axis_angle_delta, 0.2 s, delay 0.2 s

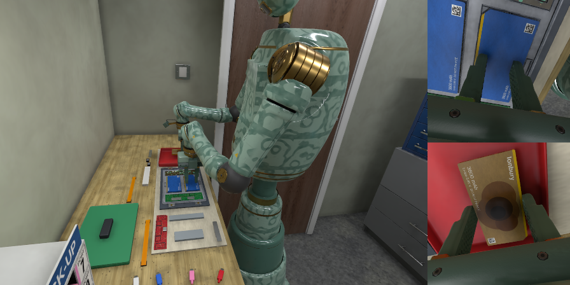R 378 -255 44, -1 0 -100, 18 -98 0, 55. L 301 2 35, 0 0 -100, -97 -23 0, 28. Base. Camera 215 784 549, 1 -92 -40, -100 -3 6

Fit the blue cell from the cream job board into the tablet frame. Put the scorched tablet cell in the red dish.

right position: 0.1 -0.1 -1.9; rotation: -0.10 -0.99 0.14 0.3; gripper: 6.6
left position: 0.0 0.1 0.4; rotation: 0.96 -0.28 -0.08 0.1; gripper: 6.2
base: 0.0 0.0 0.0
